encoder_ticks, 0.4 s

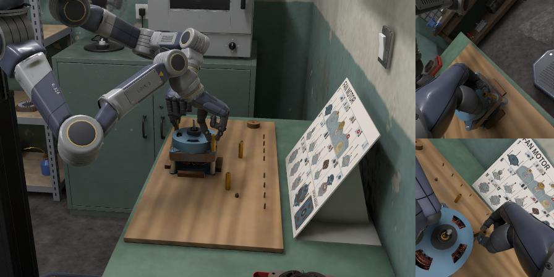R joints 26 50 -66 94 28 -79 33, 546 -53 128, 0 0 -100, 96 28 0, 0, tips 15 36 123, 16 58 125, 6 45 63, -10 42 56, -22 41 51. L joints 37 63 -78 89 92 -79 -57, 431 52 127, 1 0 -100, 24 97 1, 1, tips 16 -36 123, 16 -58 125, 7 -45 63, -10 -41 56, -22 -41 51. Torso joints 644. Base. Camera 635 -1278 643, -8 92 -39, 100 9 2
2340,2620,1301,3112,2367,1145,2423,0,15,36,123,16,58,125,6,45,63,-10,42,56,-22,41,51,2468,2763,1156,3066,3100,1149,1401,1,16,-36,123,16,-58,125,7,-45,63,-10,-41,56,-22,-41,51,644,0,0,2048

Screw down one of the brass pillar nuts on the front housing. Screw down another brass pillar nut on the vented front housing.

2345,2623,1300,3109,2384,1152,2390,5,15,34,124,17,61,125,6,44,64,-10,41,56,-21,41,51,2474,2756,1158,3074,3087,1157,1428,5,16,-33,124,16,-61,125,7,-45,63,-10,-41,57,-21,-40,52,644,0,0,2048
